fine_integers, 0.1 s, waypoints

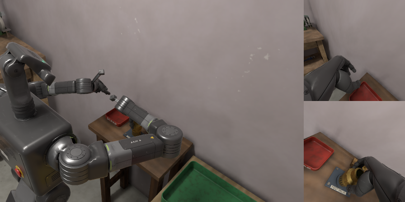R 486 -59 97, -1 -1 -100, 100 -4 -1, 48, tips 16 15 125, 23 79 125, 6 76 125, -10 40 60, -21 40 54. L 500 182 176, 60 -28 -75, -42 -91 0, 16, tips 15 -25 124, 15 -68 125, 6 -44 75, -9 -40 66, -21 -39 60. Base. Camera -246 -673 1040, 63 46 -63, 64 -77 8
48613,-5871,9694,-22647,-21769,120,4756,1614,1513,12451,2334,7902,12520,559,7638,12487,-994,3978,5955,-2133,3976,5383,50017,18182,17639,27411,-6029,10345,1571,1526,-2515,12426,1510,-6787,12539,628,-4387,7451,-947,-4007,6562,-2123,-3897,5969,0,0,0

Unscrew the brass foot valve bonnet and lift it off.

48531,-5824,9677,-14556,-27791,44,3322,1797,5061,11434,2170,5965,12156,560,6141,12086,-1001,4037,5779,-2130,4075,5214,50034,18204,17698,27347,-6050,10272,1593,1532,-2493,12428,1558,-6875,12512,618,-4402,7407,-948,-4007,6564,-2076,-3887,5920,32,-58,-6
